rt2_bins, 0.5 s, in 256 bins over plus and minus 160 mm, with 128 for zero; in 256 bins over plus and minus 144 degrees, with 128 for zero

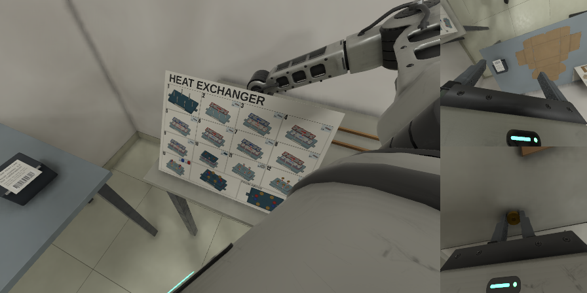R 389 -390 835, 0 0 -100, -87 -50 0, 25. L 411 368 1353, 0 0 -100, 0 100 0, 110. Base. Head -36 52. Camera 101 -44 1330, 50 -36 -79, -59 -81 0

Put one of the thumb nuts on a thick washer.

0 132 108 154 128 128 121 254 128 128 128 128 128 128 0 128 128 128 128 128
